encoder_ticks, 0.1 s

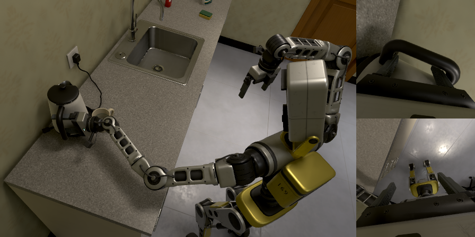R joints 148 10 -96 87 -33 98 -102, 280 21 368, 0 0 -100, 0 -100 0, 110. L joints 44 56 -25 59 -12 -49 -15, 566 721 143, 51 84 -18, 4 19 98, 86. Torso joints 428. Camera -138 703 1010, 49 -40 -77, -47 -87 15
3735,2162,952,3040,1673,3157,885,110,2547,2690,1759,2724,1909,1493,1879,86,428

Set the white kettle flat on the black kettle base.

3736,2166,953,3045,1674,3156,886,110,2541,2693,1765,2735,1909,1491,1891,110,429
